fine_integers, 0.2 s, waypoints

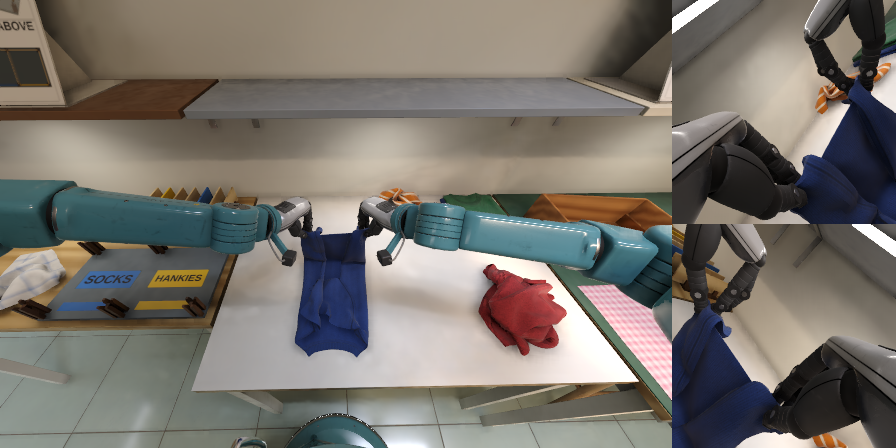R 533 -81 932, 28 13 -95, 85 43 31, 1, tips 16 38 125, 20 54 126, 4 53 126. L 534 67 933, 27 -14 -95, -85 43 -31, 0, tips 16 -35 125, 22 -50 126, 8 -50 126. Base. Head -1 46. Camera 158 -1 1339, 70 -1 -72, -2 -100 0
53321,-8113,93169,15453,25107,3922,69,1579,3807,12537,2036,5449,12637,406,5302,12607,53406,6680,93283,-15424,25156,-3937,3,1624,-3516,12535,2154,-5005,12559,849,-5032,12592,0,0,0,-172,8005

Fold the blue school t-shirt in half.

50343,-7999,93095,14929,25183,4488,0,1954,7348,10803,1936,3127,11510,492,4011,11910,50452,6859,93162,-14828,25269,-4524,0,1881,-7097,10837,1821,-2703,11365,486,-3842,11952,3,0,0,-172,8005
